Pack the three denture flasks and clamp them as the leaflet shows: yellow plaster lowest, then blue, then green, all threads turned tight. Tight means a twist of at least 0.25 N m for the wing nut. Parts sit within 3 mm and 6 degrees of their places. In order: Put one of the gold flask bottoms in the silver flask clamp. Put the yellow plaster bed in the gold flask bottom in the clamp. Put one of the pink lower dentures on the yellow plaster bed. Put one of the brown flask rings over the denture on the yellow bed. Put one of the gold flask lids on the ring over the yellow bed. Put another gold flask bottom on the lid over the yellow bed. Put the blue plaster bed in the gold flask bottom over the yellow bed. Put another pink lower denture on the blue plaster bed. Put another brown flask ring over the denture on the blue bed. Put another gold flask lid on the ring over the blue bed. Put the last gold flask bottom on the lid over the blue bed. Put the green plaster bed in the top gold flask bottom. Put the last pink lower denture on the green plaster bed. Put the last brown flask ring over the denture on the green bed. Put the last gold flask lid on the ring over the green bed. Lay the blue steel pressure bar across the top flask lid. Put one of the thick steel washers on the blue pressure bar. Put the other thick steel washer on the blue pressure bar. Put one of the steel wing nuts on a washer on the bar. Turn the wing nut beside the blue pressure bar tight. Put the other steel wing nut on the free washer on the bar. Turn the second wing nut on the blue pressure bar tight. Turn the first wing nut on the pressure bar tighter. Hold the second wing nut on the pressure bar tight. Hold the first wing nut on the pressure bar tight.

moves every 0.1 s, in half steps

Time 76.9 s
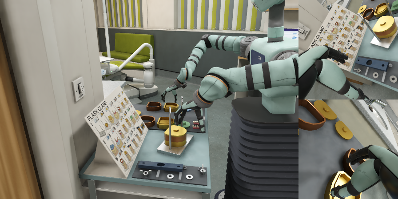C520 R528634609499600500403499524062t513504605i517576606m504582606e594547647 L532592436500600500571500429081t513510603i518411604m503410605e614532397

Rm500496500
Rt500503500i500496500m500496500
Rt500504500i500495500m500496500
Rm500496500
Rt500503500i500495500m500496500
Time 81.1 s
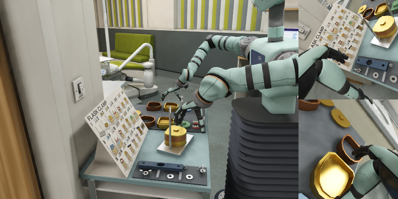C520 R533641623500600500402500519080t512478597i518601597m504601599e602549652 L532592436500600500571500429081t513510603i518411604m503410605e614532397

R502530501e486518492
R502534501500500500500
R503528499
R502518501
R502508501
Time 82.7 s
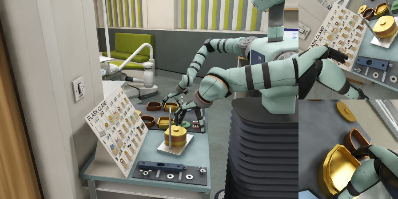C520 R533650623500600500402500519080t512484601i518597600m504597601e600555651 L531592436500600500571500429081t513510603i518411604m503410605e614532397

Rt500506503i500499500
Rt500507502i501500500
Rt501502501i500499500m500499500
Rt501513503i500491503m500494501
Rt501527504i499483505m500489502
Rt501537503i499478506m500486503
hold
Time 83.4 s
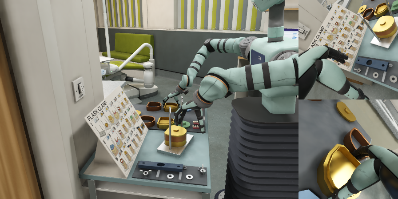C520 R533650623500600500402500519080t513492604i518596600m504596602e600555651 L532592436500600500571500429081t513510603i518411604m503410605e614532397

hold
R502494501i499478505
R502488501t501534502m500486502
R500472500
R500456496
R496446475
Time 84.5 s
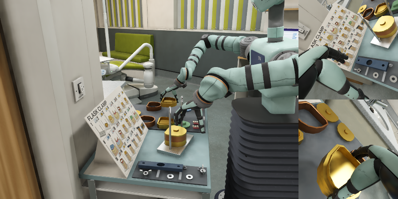C520 R527632603500600500403500525080t513492604i517596600m503596602e591547645 L531592436500600500571500429081t513510603i518411604m503410605e614532397

R475468403500508500500e437498441
R474468404500508500500e438498435
R474470404500508500500e441498429
R472470403499508502500e446496425
R470470404499508502500
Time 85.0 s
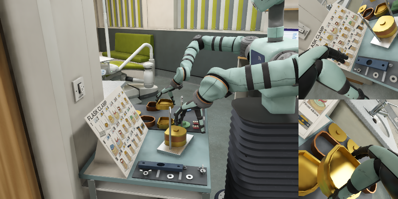C520 R520625576501600500405501532080t512492604i517596600m503596602e575546626 L531592436500600500571500429081t513510603i518411604m503410605e614532397

R471472405499508502500
R475474403499506502500
R478474402501506503500
R486478400500508500500
R495480400499508502500
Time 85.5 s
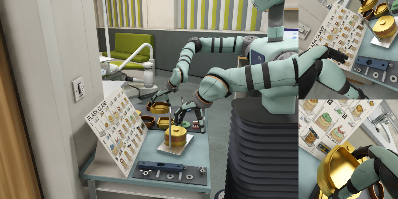C520 R512620548501600500408501539080t512492604i517596600m503596602e565547602 L531592436500600500571500429081t513510603i518411604m503410605e614532397

R508486401499508502500e487502402
R520492401499508502500e494502402
R538500406499506502500e499508409
R551510416499506502500e505512420
R560518428
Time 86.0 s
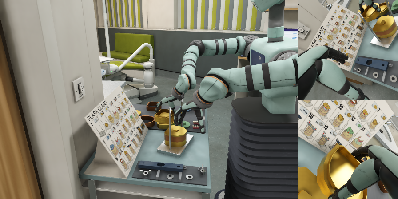C520 R519620521500600500411500546080t512492604i517596600m503596602e564548577 L531592436500600500571500429081t513510603i518411604m503410605e614532397

R559522442
R547524462
R531522478
R516512493
hold
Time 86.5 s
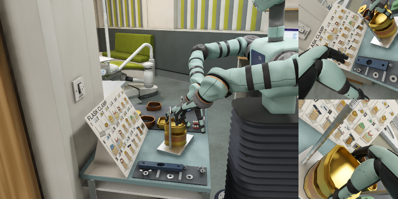C520 R529627511500600499411500546080t512492604i517596600m503596602e565552568 L531592436500600500571500429081t513510603i518411604m503410605e614532397

hold
R502494501
hold
hold
R503496502499500502500
R503500502498500503500
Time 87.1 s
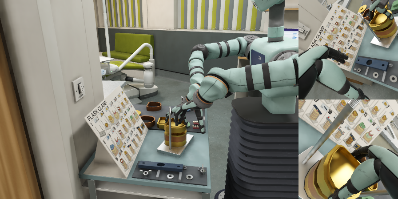C520 R529627511500600499411500546080t512492604i517596600m503596602e565552568 L531592436500600500571500429081t513510603i518411604m503410605e614532397

R501506503
R502510501
R503510502t501532502i500477505
R503506502
R502500501
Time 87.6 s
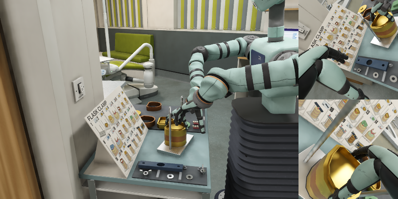C520 R529631511499600499411500546080t512492604i518595600m504596602e566554567 L531592436500600500571500429081t513510603i518411604m503410605e614532397

hold
hold
R501500503t501516503i499489504m500493502
Rt500499500i499500500m500500501
Ri500501499m500501499
Rt500499499i500502498m500502498
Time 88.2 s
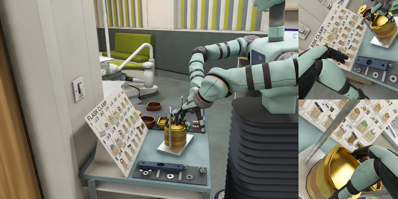C520 R529631511499600499411500546080t511488603i517597599m504597602e566555567 L532592436500600500571500429081t513510603i518411604m503410605e614532397

R503498502t500499499i500502499m500502498
Ri500503498m500503498
Rt500498498i500503498m500503498
Rt498494497i500502499m500501500
Rt498493497i500501500
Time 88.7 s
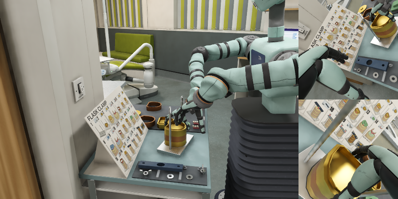C520 R529631511499600499411500546080t511485600i518601597m503600599e566555567 L531592436500600500571500429081t513510603i518411604m503410605e614532397

Rt499494497i500499501
R502486501i500498502
R502466501t503498499m500500499
R500440507t503506504i500496503m500493504
R501416514t502511506i500491506m500488506
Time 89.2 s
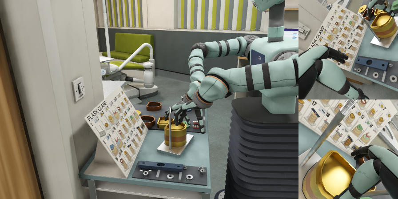C520 R529622512498600498411499546080t512482600i518598600m504597602e565550569 L531592436500600500571500429081t513510603i518411604m503410605e614532397

R500400523500498500500i500487506m500488505
R503394532500494500500t500510503i500486505m500488502
R506398542501494498500t500512501i500488502m500489500
R507406557501494498500t500509501i500491501m500488500
R510424570501492498500t500504500i500490500m500488500
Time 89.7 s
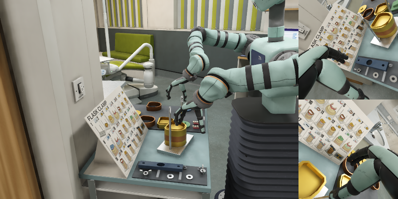C520 R530596523498600498409499541066t513499605i517579605m504578605e565531583 L531592436500600501571500429081t513510603i518411604m503410605e614532397

R517448586501492498500t500503500i500489500m500489500
R524478599503494499500t500508500i500495500m500495500
R528506604503494499500t500510500i500495500m500497500
R528526604502494497500t500504500m500498500
R528540599502494497500t501513499i500489499m500493499
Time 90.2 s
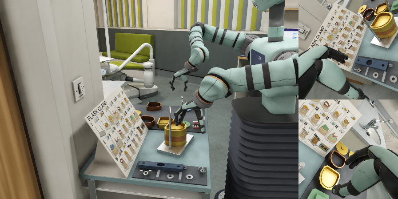C520 R536595550499600499406499535049t513507605i517569605m504569605e570526610 L531592436500600501571500429081t513510603i518411604m503410605e614532397

R530546596501494498500t500503500i500499500m500499500
R530548593501492498500t500510499i500494500m500497500
R529550595503492499500t500497500i500504500m500503500
R529550595503494499500t500497500m500502500
R529548595501494498500
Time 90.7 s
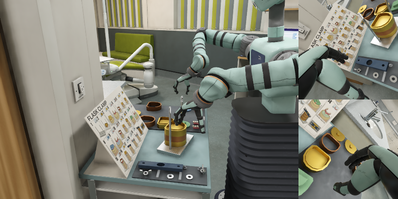C520 R543610576500600500404500528043t513511604i517567605m504568605e582536634 L531592436500600501571500429081t513510603i518411604m503410605e614532397

R529544598500494500500
R529540598500494500500
R528540597500492500500
R527546594500494500500
R528550592500496500500
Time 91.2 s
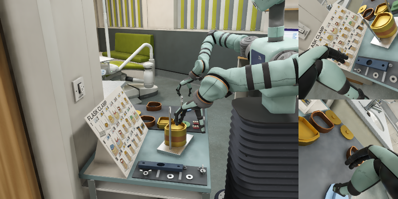C520 R551623602500600499403500522045t513510604i517568605m504568605e605541653 L532592436500600500571500429081t513510603i518411604m503410605e614532397

R525554586502496501500
R522560577
R519558559
R512546535500500500500
R504530516
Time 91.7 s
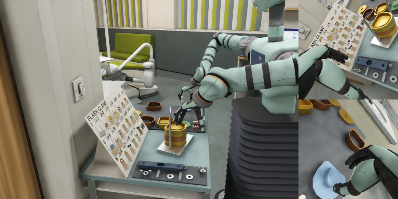C520 R555638618500600500402500520045t513510604i517568605m504568605e615546658 L532592436500600500571500429081t513510603i518411604m503410605e614532397

hold
hold
R503496499
hold
R502504501e489498496
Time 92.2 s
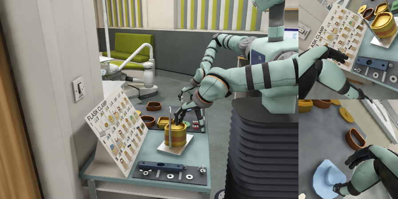C520 R555639619500600500402500521045t513510604i517568605m504568605e615547658 L532592436500600500571500429081t513510603i518411604m503410605e614532397

R500516500e482504495
R500526500e486516497
R502534501e487530495
R502532501
R502526501
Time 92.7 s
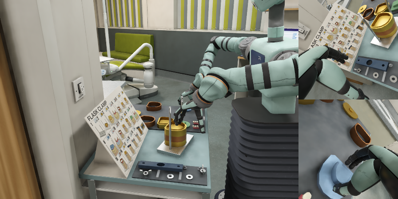C520 R555647619500600500402500521045t513510604i517568605m504568605e612552657 L531592436500600500571500429081t513510603i518411604m503410605e614532397

R503516499
hold
hold
Rt500503500i500497500m500498500
Rt500506500i500495500m500496500
Ri500495500m500496500
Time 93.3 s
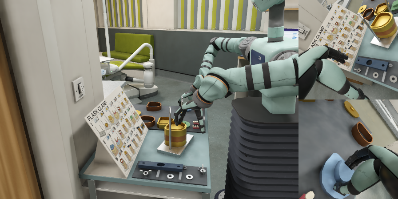C520 R555649618500600500402500521039t513514604i517565605m504566605e611553656 L531592436500600500571500429081t513510603i518411604m503410605e614532397

Rt500505500i500495500m500496500
Rt500504500i500501500m500496500
Rt500499500i500501500m500501500
Rt500506499i500496500m500499500
Rt501513497i500490499m500496499
Rt501519496i500487498m500493499
Rt501517496
Rt501518495i500487497m500493498
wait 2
